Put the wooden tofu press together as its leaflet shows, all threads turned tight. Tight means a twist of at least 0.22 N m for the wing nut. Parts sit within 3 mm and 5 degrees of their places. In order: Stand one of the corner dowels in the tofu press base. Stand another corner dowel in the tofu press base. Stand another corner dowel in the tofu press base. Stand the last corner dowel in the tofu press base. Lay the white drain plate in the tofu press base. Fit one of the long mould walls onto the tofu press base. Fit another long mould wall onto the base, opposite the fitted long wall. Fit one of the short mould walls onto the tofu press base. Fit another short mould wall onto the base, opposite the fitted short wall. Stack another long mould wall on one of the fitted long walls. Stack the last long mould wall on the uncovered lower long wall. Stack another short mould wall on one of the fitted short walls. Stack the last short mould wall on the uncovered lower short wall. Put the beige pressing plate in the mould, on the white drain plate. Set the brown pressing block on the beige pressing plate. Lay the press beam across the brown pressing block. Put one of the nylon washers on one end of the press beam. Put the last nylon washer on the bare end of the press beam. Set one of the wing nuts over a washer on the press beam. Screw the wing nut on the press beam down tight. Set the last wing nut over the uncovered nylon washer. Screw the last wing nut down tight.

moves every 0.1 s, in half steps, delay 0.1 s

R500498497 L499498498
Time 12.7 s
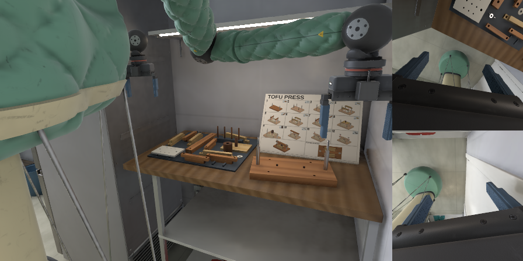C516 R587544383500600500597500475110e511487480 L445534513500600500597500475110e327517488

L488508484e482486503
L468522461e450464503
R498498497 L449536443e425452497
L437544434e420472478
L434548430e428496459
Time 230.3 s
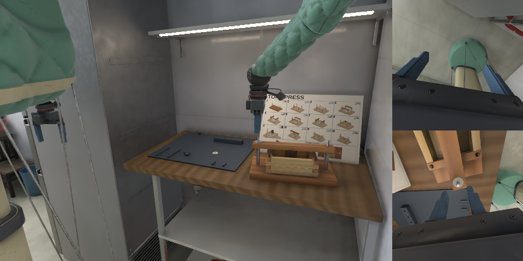C516 R559569492499600500470500404038e576456380 L347575500500600500597500475110e223504489

R442532562500496500500
R440550566
R442554562499498498500
R441554561500498497500
R442552559502496499500
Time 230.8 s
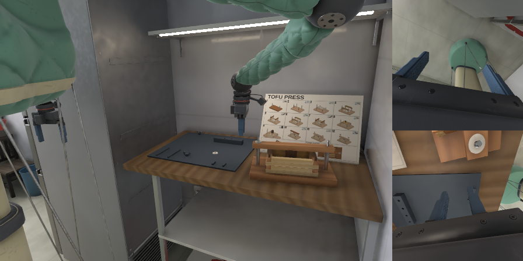C516 R543581510499600500473499404038e573475398 L348575500500600500597500475110e223504490

R442552559502496499500
R442552562
R440554563502498499500e468568580
R441554565502496499500
R445552563502496499500
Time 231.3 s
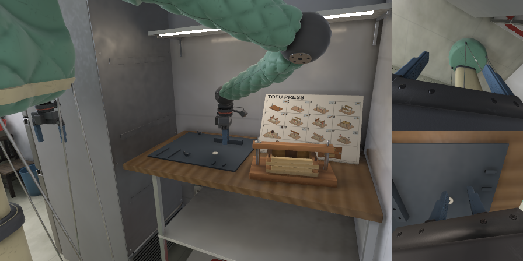C516 R529596527500600500476500403038e566492416 L347575500500600500597500475110e223504490

R447552556
R457544543502498499500
R472528526
R487512510
hold
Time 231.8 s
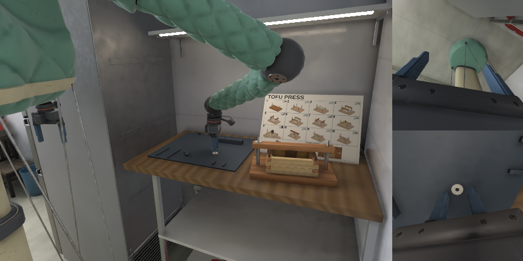C516 R519606537500600500477500403038e560502426 L347575500500600500597500475110e223504490

hold
hold
hold
hold
R500498500
hold
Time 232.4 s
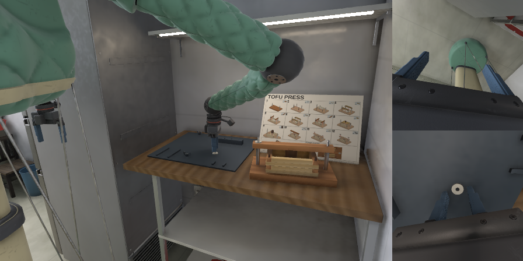C516 R520606537500600501478501403038e559502426 L347575500500600500597500475110e223504489

hold
hold
R499514498497500500500
R500528497
R498522497
R499506498
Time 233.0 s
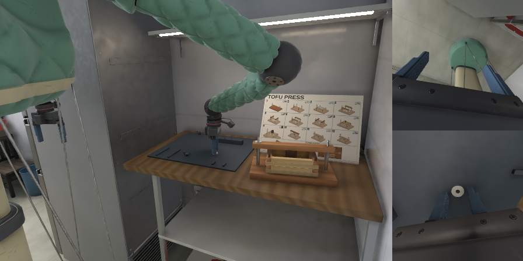C516 R520610537500600499478499403038e558504427 L347575500500600500597500475110e223504489

hold
hold
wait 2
R499496498500500500462
hold
hold
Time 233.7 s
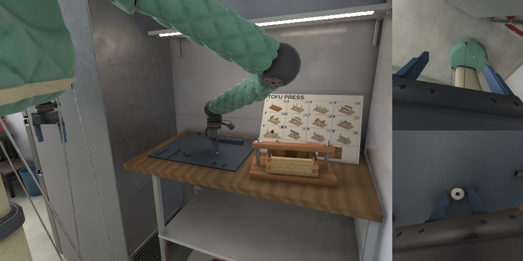C516 R520611537500600499478499403038e558505427 L347575500500600500597500475110e223504489

hold
hold
hold
R505486494
R519466485
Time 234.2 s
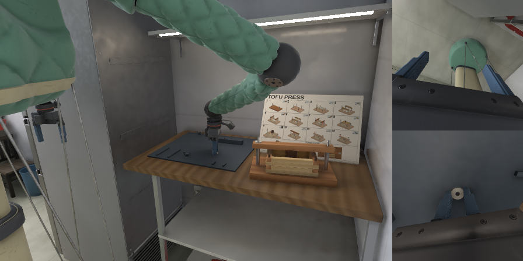C516 R520610536500600499478499403024e558504427 L347575500500600500597500475110e223504489

R541454471e525464476
R566454455e532452460
R581456445500502500500e533450447
R586458442e530450444
R585458440500502500500
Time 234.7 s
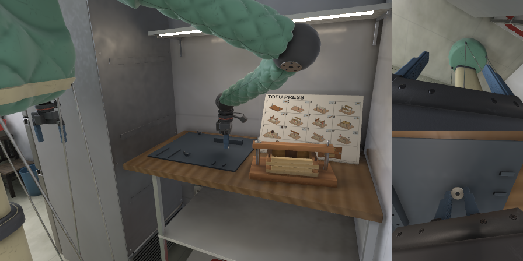C516 R537599525500600500477500403024e567491414 L347575500500600500597500475110e223504489

R585458443500502500500
R584458446500502500500
R583458444500502500500
R585456443500502500500
R580458444500502500500
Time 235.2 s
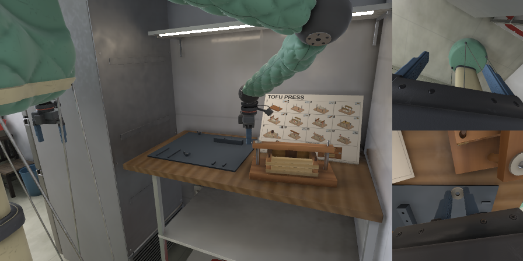C516 R558590512500600500475500403024e572479401 L348575500500600500597500475110e223504489

R582456442
R586456442500502500500
R583458444500504500500
R585458443
R583458444
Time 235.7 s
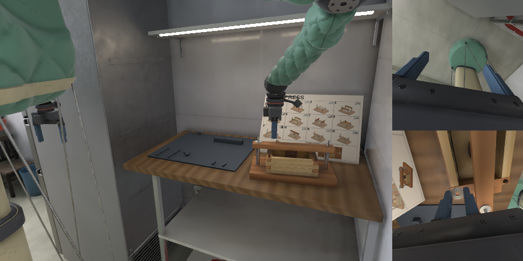C516 R583579496500600500473500404024e576462385 L348575500500600500597500475110e223504489

R583456444499502498500
R583456441
R583456441500502500500
R583456441
R583458444502502499500
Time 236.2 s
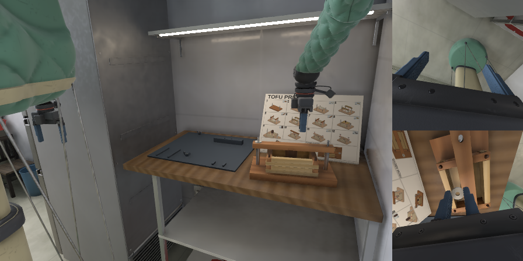C516 R603569482500600500472500404024e576451377 L348575500500600500597500475110e223504489

R576470447
R563492454500502500500
R546514468
R521532484
R504540495
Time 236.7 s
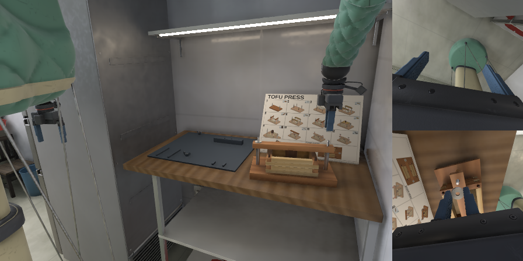C516 R620567471500600500470500404024e575445373 L347575500500600500597500475110e223504489

R499540498
R497528500
R496512498
R498498497
hold
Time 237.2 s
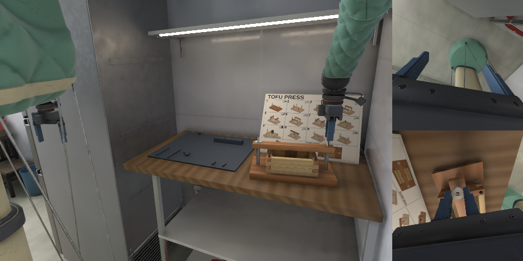C516 R620576471500600500470500404024e576450375 L348575500500600500597500475110e223504489

hold
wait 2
R497494500
hold
hold
R496496498
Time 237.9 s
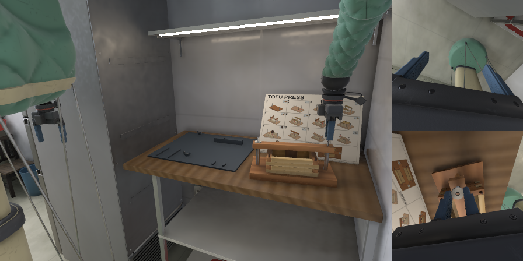C516 R620575471500600500470500404024e576450375 L348575500500600500597500475110e223504489

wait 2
R499498498
R499500498
R499502498
R497502500
R497504500
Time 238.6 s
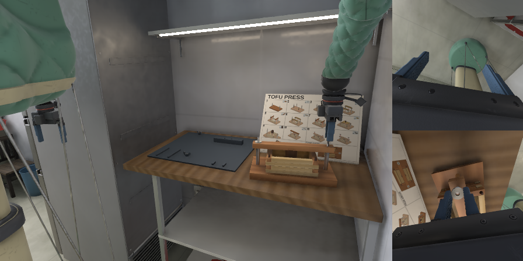C516 R620576471500600500470500404024e576451375 L348575500500600500597500475110e223504489

R497508500
R496516498
R496522498
R499520498
R499512498
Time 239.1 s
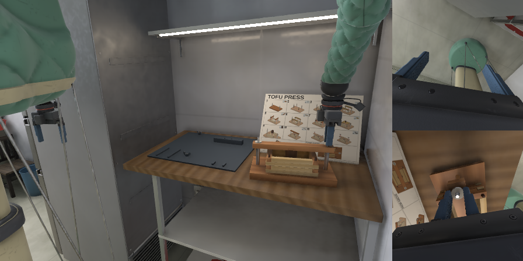C516 R620581471500600500470500404023e576453376 L348575500500600500597500475110e223504489

hold
hold
R498500497500500500512
hold
hold
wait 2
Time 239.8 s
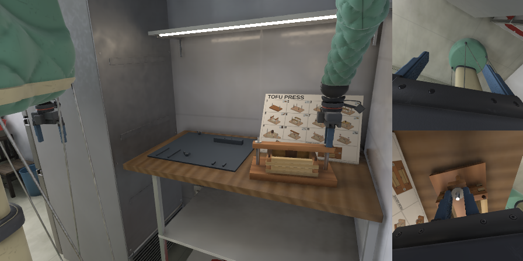C516 R620582471500600500470500405023e576454377 L347575500500600500597500475110e223504489

hold
R497496500
hold
R497480500
R496452498
R493426500499496498500
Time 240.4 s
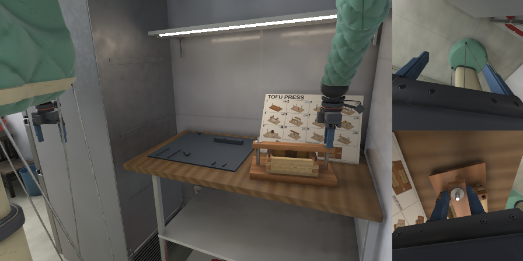C516 R620581471500600500470500405035e576454377 L348575500500600500597500475110e223504489

R481414505500490500500
R466428511500482500500
R450456520500470500500
R438482527500462500500
R433498528500460500500
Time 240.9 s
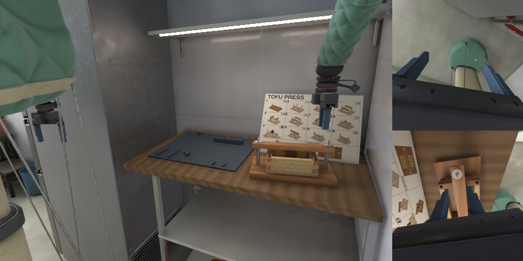C516 R614564474501600500483500401035e575444372 L347575499500600500597500475110e222504489

R435506527500462500500
R435508527500462500500
R437506526500462500500
R435504527500462500500
R433504528501462502500
